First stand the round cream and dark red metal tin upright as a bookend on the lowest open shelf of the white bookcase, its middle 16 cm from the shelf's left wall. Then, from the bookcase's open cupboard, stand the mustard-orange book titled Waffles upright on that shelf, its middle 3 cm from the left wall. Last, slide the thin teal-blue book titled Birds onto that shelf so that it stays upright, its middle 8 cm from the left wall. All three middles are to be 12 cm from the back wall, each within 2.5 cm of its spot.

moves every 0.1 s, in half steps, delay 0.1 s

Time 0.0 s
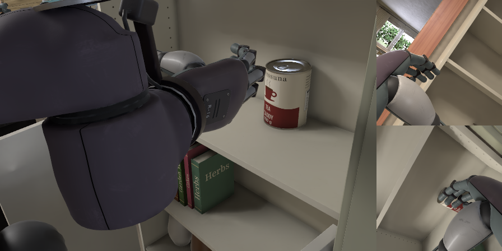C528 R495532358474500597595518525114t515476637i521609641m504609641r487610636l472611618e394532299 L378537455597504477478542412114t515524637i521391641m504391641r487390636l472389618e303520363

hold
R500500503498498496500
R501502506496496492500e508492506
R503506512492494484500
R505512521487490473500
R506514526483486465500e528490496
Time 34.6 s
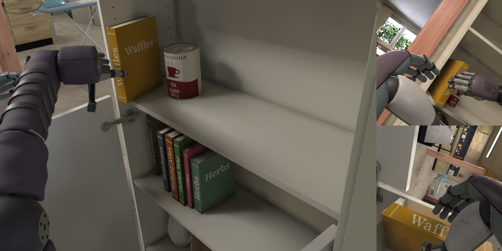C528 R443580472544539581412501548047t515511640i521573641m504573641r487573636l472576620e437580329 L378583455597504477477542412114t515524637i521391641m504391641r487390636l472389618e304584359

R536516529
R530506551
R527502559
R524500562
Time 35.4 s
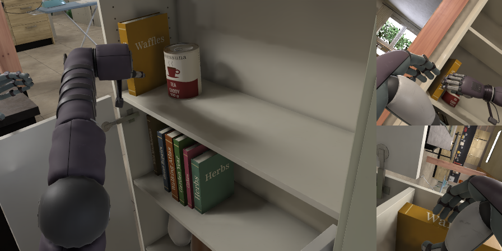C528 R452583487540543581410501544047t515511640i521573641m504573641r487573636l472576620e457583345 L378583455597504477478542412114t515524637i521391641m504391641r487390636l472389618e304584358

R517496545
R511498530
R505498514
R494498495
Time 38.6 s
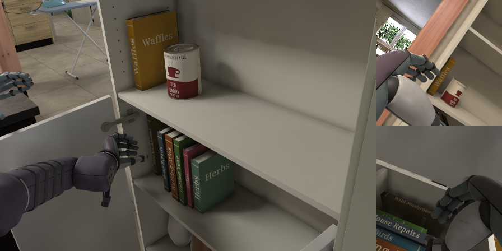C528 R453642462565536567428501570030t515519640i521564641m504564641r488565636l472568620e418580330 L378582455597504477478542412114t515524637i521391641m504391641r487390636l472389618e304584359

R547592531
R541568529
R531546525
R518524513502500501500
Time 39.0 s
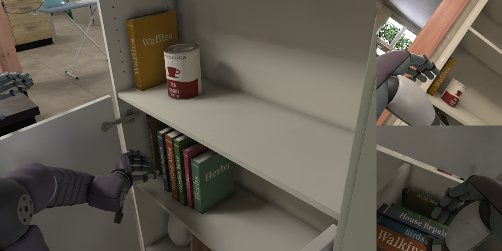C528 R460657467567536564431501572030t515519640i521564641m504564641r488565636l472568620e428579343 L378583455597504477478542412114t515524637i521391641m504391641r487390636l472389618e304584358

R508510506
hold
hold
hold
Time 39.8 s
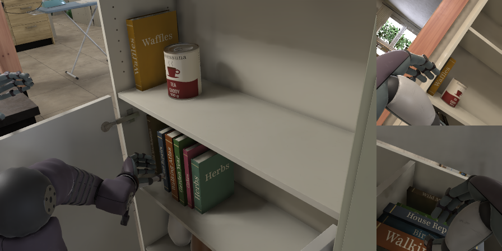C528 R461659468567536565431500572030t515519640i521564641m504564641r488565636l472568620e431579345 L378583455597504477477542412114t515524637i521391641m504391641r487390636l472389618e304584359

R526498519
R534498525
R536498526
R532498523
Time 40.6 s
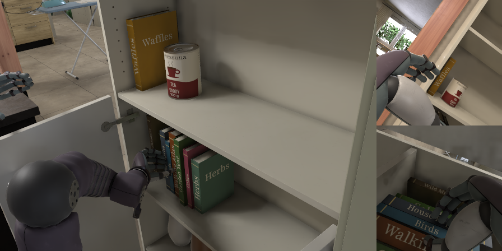C528 R470659475567536565431500572030t516520640i521564641m504564641r488565635l472568620e439580351 L378583455597504477478542412114t515524637i521391641m504391641r487390636l472389618e304584358

Rt499500500
R509498504r500501501
hold
hold
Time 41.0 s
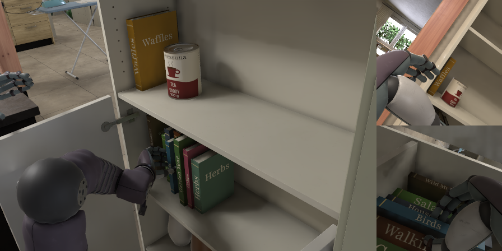C528 R472659477567536565431500572029t515520640i521564641m504564641r488565636l472568620e440580352 L378583455597504477477542412114t515524637i521391641m504391641r487390636l472389618e304584358

hold
Rt499505500i500495500m500495500r500495500l500495500
hold
Ri500495500m500495500r500494500l500495500
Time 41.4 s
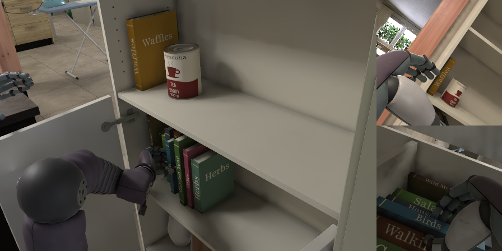C528 R472659477567536565431500572025t515522640i521562641m504561641r488563636l472565620e440580352 L378583455597504477477542412114t515524637i521391641m504391641r487390636l472389618e304584359

Rt499504500i500495500m500495500r500494500l500495500
Rt500504500i500499500m500500499r500494500l500495500
Rt500504500i500501500r500494500l500495500
Rt500505499i499496499m500497499r500498499l500494500
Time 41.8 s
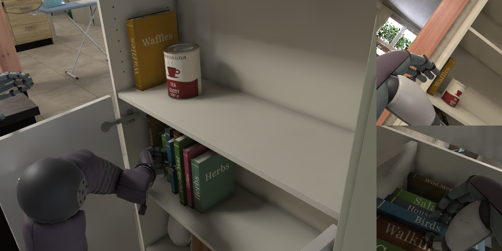C528 R472659477567536565431500572018t515525640i521558641m504558640r487557637l472559620e440580352 L378583455597504477477542412114t515524637i521391641m504391641r487390636l472389618e304584359

Rt501515496i499490497m500494499r500496498
Rt502525492i499486495m500492498r501495498l500499500
Rt502527490i499487494m500493497l501498499
R500498497t502527491i499486494m500492497
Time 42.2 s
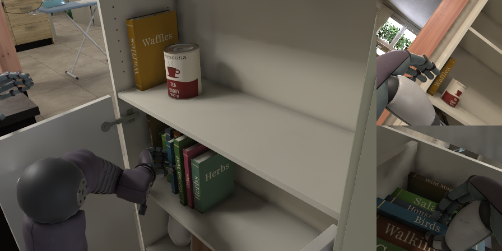C528 R472659477567536565431500572015t516527639i521556641m504556640r487556637l472556621e440580352 L378583455597504477477542412114t515524637i521391641m504391641r487390636l472389618e304584359

R493498493
R486498485i499485494l500499500
R473498476e494496478
R463498469
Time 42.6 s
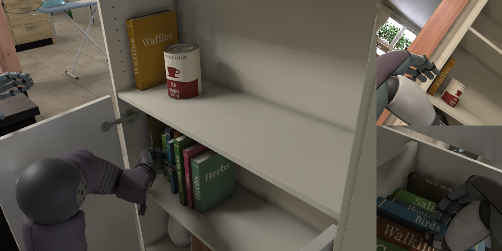C528 R471659476567536565431500572014t516527639i521556640m504556640r488555636l472556620e440580351 L378583455597504477477542412114t515524637i521391641m504391641r487390636l472389618e304584358

R455496463499500502500
R452496460498500503500
R449496458496500505500
R450496456495500506500
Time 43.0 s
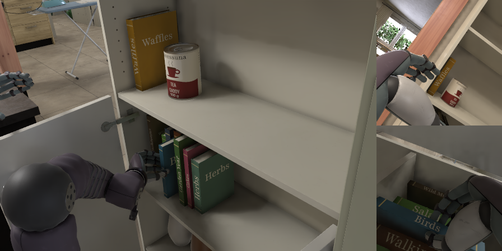C528 R464659471567537565430500572014t516527639i521556640m504556640r488555636l472555621e434579345 L378583455597504477477542412114t515524637i521391641m504391641r487390636l472389618e304584358

R457496461
R466496468496500505500
R480496480
hold
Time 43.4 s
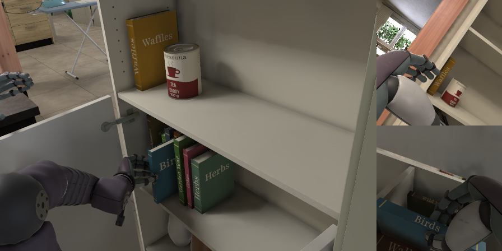C528 R457659465566540564430500572014t516527640i521556641m504556640r488555636l472555621e428579340 L378583455597504477477542412114t515524637i521391641m504391641r487390636l472389618e304584359

hold
hold
hold
hold
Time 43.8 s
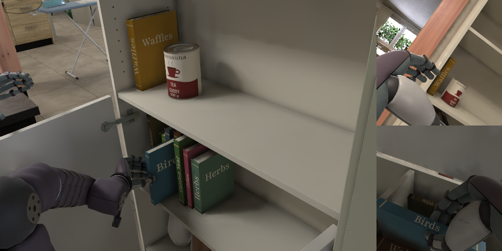C528 R456659464566540564430500572014t516527640i521556641m504556640r488555636l472555621e427579340 L378583455597504477477542412114t515524637i521391641m504391641r487390636l472389618e304584359

hold
R500500500t500527491m501492496r500497499l499499500
R502500501
hold
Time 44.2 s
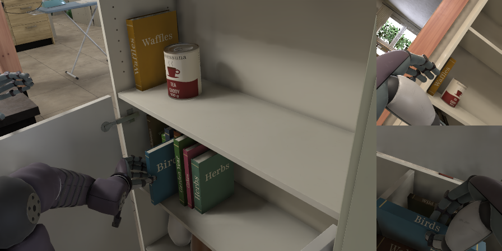C528 R456659464566540564430500572014t516527640i521556641m504555640r488555636l472555621e427579340 L378583455597504477477542412114t515524637i521391641m504391641r487390636l472389618e304584359

Rl500498500
hold
hold
Rt500514496i499493497m500496498r500499500
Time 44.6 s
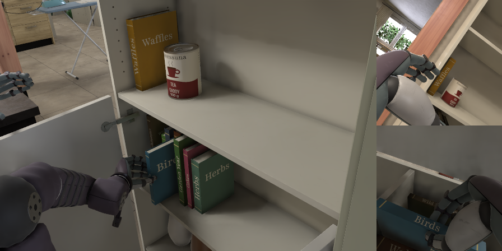C528 R457659464566540564430500572014t516527640i521556641m504555640r487555636l471554621e427579340 L378583455597504477477542412114t515524637i521391641m504391641r487390636l472389618e304584359

Rt500501500i500500501m500499500r500500501l500501500
Rt500498500i500502500m500502500r500502500l500503500
R501498498t500496500i500504500m500504500r500504500l500505500
R506492505t500492499i500509499m500508499r500508499l500514500
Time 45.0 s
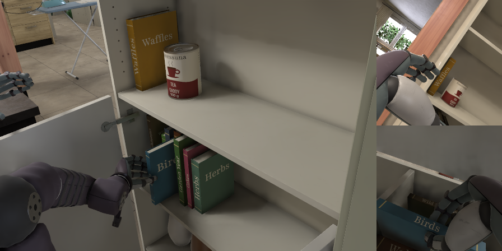C528 R457659465566540564430500572019t516524640i521558641m504557640r487556637l471556621e427579340 L378583455597504477477542412114t515524637i521391641m504391641r487390636l472389618e304584359

R516482512t499493500m500509501r500510499
R530468524501498498500t499496500m500506501l501508500
R541458532502496497500t499500500i500501500
R550450541
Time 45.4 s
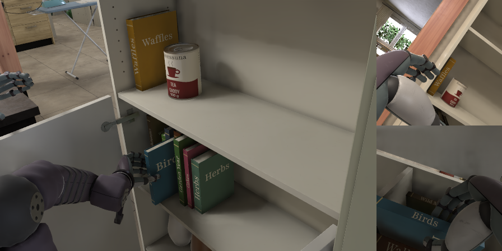C528 R459656467565540564430500571034t515517640i521566640m504566641r487567636l472569621e430579341 L378583455597504477477542412114t515524637i521391641m504391641r487390636l472389618e304584359

R551448542502496497500
R544454534504496498500
R533464526
R521478515
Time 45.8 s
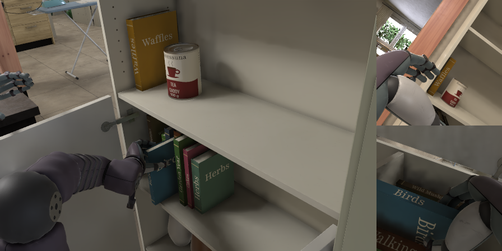C528 R467649474564538566428500570033t515518639i521566640m504566641r487567636l472569621e436579342 L378583455597504477478542412114t515524637i521391641m504391641r487390636l472389618e304584359

R510486507501500498500
hold
hold
hold
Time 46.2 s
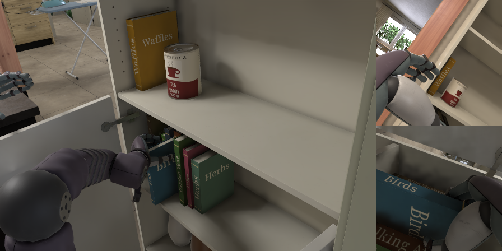C528 R469646475565538566428500570033t515518639i521566640m504566641r487567636l472569621e437579343 L378583455597504477477542412114t515524637i521391641m504391641r487390636l472389618e304584359

Rt500505500i500496500m500495500r500496500l500494500
hold
Rt500505500i500496500m500495500r500496500l500494500
Rt500504500i500496500m500495500r500496500l500494500
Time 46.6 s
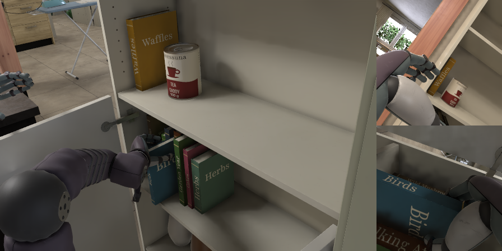C528 R469646475565538566428500570025t515522639i521562640m504562641r487563635l472564621e437579343 L378583455597504477477542412114t515524637i521391641m504391641r487390636l472389618e304584359

Rt500503500i500496500m500495500r500496500l500494500
Rt500503500i500495500m500495500r500496500l500494500
Rt500504500i500495500m500499499r500496500l500494500
Rt499500500i499500500m500499499r500495500l500497500
